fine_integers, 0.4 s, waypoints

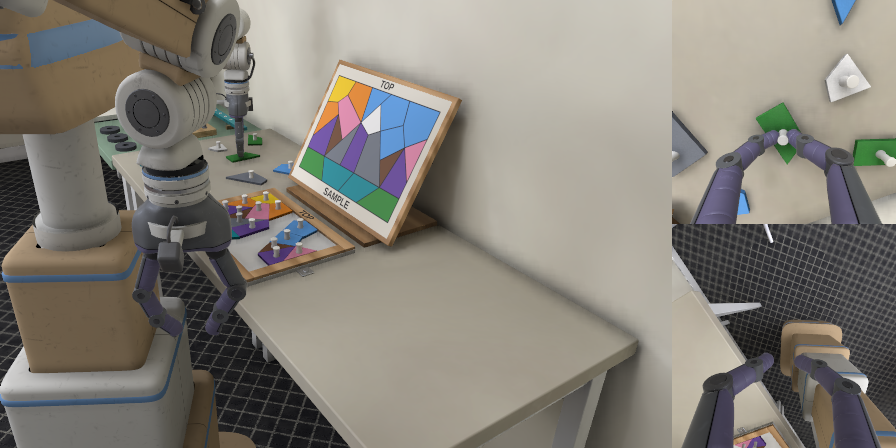R 237 -341 156, 0 0 -100, -100 0 0, 23, tips 0 -20 146, 0 20 146. L 212 570 23, 0 1 -100, -6 100 1, 6, tips 0 11 147, 0 -12 147. Base. Camera 343 -848 528, 7 89 -45, 100 -7 2
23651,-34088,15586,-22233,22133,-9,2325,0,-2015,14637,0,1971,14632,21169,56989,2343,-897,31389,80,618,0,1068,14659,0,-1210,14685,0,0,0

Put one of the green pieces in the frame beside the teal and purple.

23644,-34097,15586,-22229,22130,-3,2324,0,-2034,14643,0,1981,14627,21156,56872,3570,-894,31388,79,0,0,746,14506,0,-660,14460,-2,-1,-3
